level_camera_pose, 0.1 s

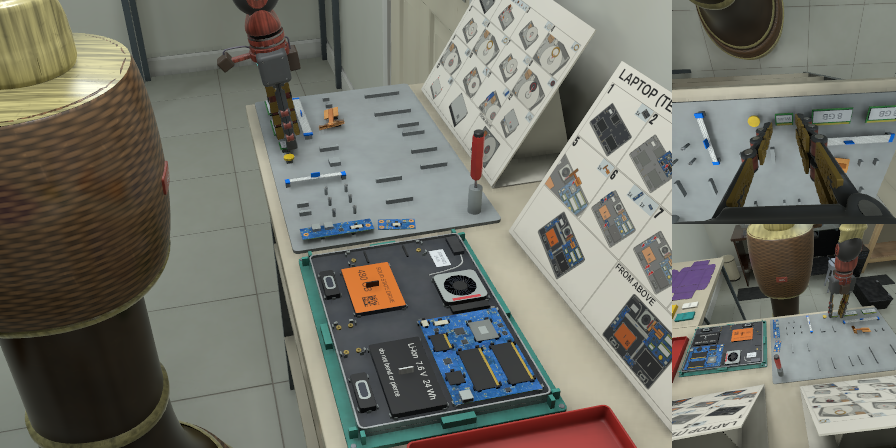R -119 648 1263, 12 99 6, -20 -3 98, 38. Camera 1539, -3 56 83, 100 5 0
R470662566512599506480497598038

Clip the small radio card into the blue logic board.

R471663566512599506480497598038
